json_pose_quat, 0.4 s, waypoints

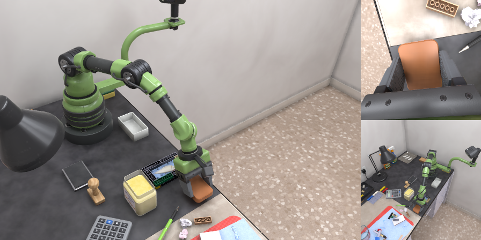R 462 138 41, 37 1 -93, 0 -100 -1, 60. Camera 933 -290 807, -62 47 -63, 59 81 2
{"arm": {"position": [0.462, 0.138, 0.041], "rotation": [0.004, -0.982, 0.002, -0.191], "gripper": 0.060}}

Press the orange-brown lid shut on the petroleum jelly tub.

{"arm": {"position": [0.434, 0.074, 0.105], "rotation": [0.016, -0.984, 0.006, -0.179], "gripper": 0.050}}
